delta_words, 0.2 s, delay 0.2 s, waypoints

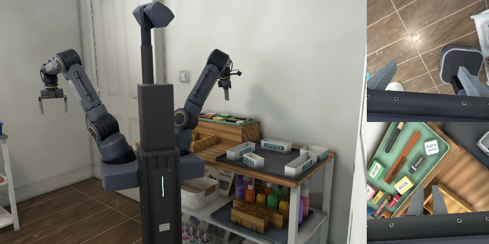R 261 256 1882, 12 98 19, 5 18 -98, 14. L -712 277 1656, 0 100 0, 95 0 32, 110. Base. Camera 552, 0 21 98, 100 2 0

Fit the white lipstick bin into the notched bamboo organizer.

R right 30 up 20 near 10 tipnear 1 cw 8 tipright 3 L right 0 tipaway 0 B500500500
